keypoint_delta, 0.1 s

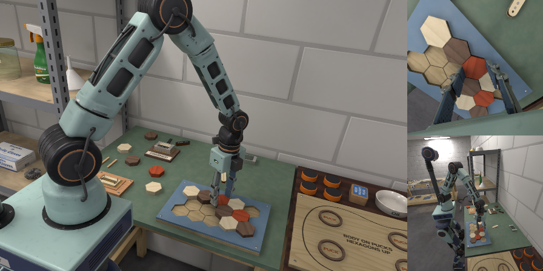R 110 623 764, 0 100 0, 77 0 64, 51. Base. Camera 657, 4 47 88, 100 -8 0

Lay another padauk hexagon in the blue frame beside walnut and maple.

R500501500488500490512500510 B500500500
